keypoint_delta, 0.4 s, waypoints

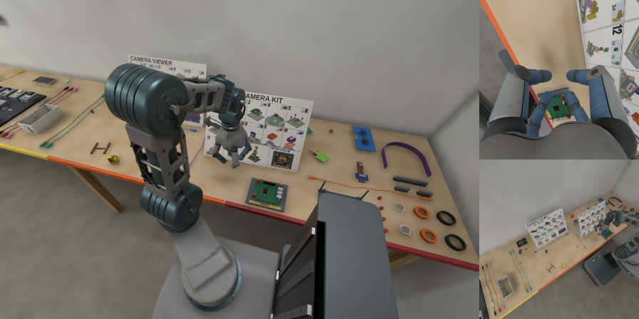R -28 600 505, 0 100 -1, 97 0 24, 44, tips 0 -31 157, 32 0 158, 0 32 157, -31 0 157. Base. Head -74 50. Camera 720, 0 77 64, 100 0 0

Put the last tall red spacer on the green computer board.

R377500592503500512498500490t500500500i500500500m500500500r500500500 B500500500
